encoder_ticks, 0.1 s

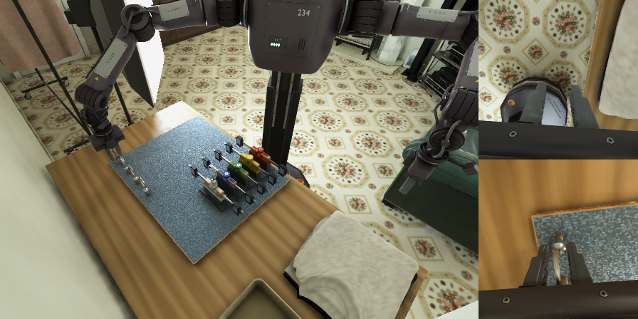R joints 83 65 -125 54 -53 20 30, 431 -608 812, -1 0 -100, -83 55 0, 22. L joints 111 75 -127 99 -72 3 -9, 428 430 928, 0 0 -100, 85 -53 0, 29. Torso joints 775. Base. Camera 1007 43 1542, -67 -16 -73, -24 97 0
2992,2792,628,2666,1442,2275,2391,22,3308,2901,605,3175,1225,2077,1940,29,775,0,0,2048

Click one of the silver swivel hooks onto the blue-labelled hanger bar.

2992,2792,628,2665,1442,2275,2391,0,3308,2901,605,3175,1225,2077,1941,29,775,0,0,2048
